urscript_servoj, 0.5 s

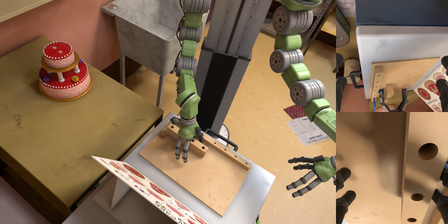R joints -11 -4 39 79 148 124 -7, 532 -60 36, 20 23 -95, -92 37 -10, 110, tips 18 -63 147, 18 63 146, -18 62 147, -18 -62 147. L joints 32 27 43 31 157 146 -96, 577 345 114, 10 -58 -81, 95 -19 25, 126, tips 19 74 146, 18 -74 146, -18 -74 146, -18 74 146. Torso joints 754. Base. Camera 1152 -86 990, -63 -9 -77, -26 96 10
servoj([-0.1940, -0.0727, 0.6802, 1.3834, 2.5823, 2.1583, -0.1304]) # right
rq_move(33) # right
set_thumb([0.018, -0.063, 0.147]) # right
set_index([0.018, 0.063, 0.146]) # right
set_middle([-0.018, 0.062, 0.147]) # right
set_ring([-0.018, -0.062, 0.147]) # right
servoj([0.5558, 0.4727, 0.7493, 0.5420, 2.7416, 2.5489, -1.6670]) # left
rq_move(0) # left
set_thumb([0.019, 0.074, 0.146]) # left
set_index([0.018, -0.074, 0.146]) # left
set_middle([-0.018, -0.074, 0.146]) # left
set_ring([-0.018, 0.074, 0.146]) # left
set_torso([0.754])
set_base([0.000, 0.000, 0.0000])

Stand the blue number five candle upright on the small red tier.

servoj([-0.2916, 0.0204, 0.6249, 1.3195, 2.5944, 2.0903, -0.0052]) # right
rq_move(31) # right
set_thumb([0.018, -0.062, 0.147]) # right
set_index([0.018, 0.064, 0.146]) # right
set_middle([-0.018, 0.063, 0.147]) # right
set_ring([-0.018, -0.063, 0.146]) # right
servoj([0.5555, 0.4760, 0.7460, 0.5406, 2.7428, 2.5471, -1.6658]) # left
set_thumb([0.019, 0.075, 0.146]) # left
set_base([0.000, 0.000, -0.0002])
